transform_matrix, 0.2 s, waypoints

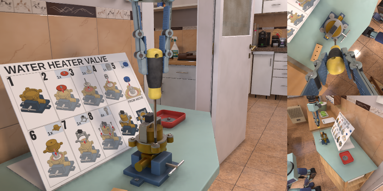R 445 264 1106, 0 0 -100, -72 -70 0, 31. Base. Camera 240 718 1157, 44 -87 -23, -90 -44 -3
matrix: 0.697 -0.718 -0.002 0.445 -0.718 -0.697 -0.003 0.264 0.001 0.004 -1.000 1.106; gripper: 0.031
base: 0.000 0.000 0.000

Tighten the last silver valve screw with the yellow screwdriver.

matrix: 0.267 -0.964 -0.001 0.446 -0.964 -0.267 -0.004 0.263 0.003 0.002 -1.000 1.102; gripper: 0.022
